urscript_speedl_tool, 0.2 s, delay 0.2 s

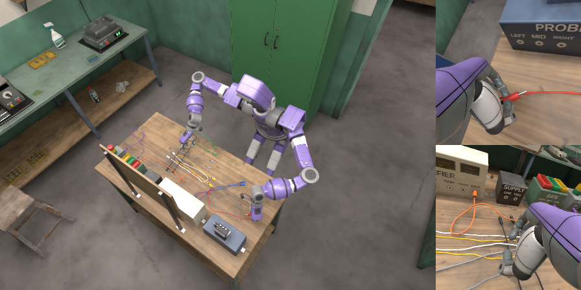R -314 1483 1049, 11 97 -21, -88 0 -47, 11, tips 17 28 106, 18 66 108, 7 44 74, -10 40 66. L 81 1551 595, -13 93 33, -11 -34 93, 0, tips 18 -36 105, 19 -56 107, 7 -45 63, -10 -43 56. Base. Camera 2427, -6 81 58, 100 8 0

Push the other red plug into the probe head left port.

speedl(in_tool([0.000, 0.000, 0.000, 0.00, 0.00, 0.00]), a=5) # right
rq_move(225) # right
set_thumb([0.000, 0.000, 0.000]) # right
set_index([0.000, 0.000, 0.000]) # right
set_middle([0.000, 0.000, 0.000]) # right
set_ring([0.000, 0.000, 0.000]) # right
speedl(in_tool([0.003, -0.017, -0.006, -0.03, 0.24, -0.68]), a=5) # left
rq_move(255) # left
set_thumb([0.005, -0.002, 0.005]) # left
set_index([0.000, 0.000, 0.000]) # left
set_middle([0.000, 0.000, 0.000]) # left
set_ring([0.000, 0.000, 0.000]) # left
set_base([0.000, 0.000, 0.00])
